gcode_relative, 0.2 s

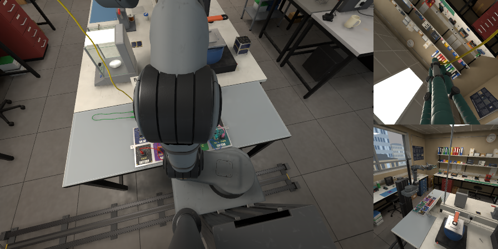R 432 383 1597, 33 94 -5, -3 -5 -100, 15. Base. Camera 4 158 1709, 46 -8 -89, -17 -98 0

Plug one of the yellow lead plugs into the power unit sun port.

G91 G1 X0.0 Y0.0 Z0.0 A0.0 B0.0 C0.0 S9.8
M100 (base) 0.4 6.9 0.0
